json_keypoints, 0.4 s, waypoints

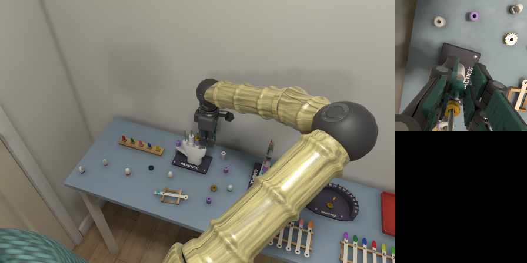R 724 -320 943, 0 0 -100, -97 26 0, 18. Base. Camera -42 -338 1824, 67 5 -74, 8 -100 0
{"arm": {"points": [724.0, -320.2, 1063.2, 742.3, -325.3, 943.2, 705.6, -315.4, 943.2]}, "base": [0.0, 0.0, 0.000]}

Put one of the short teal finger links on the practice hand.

{"arm": {"points": [723.6, -320.7, 1042.1, 739.1, -324.9, 922.1, 707.8, -316.5, 922.1]}}
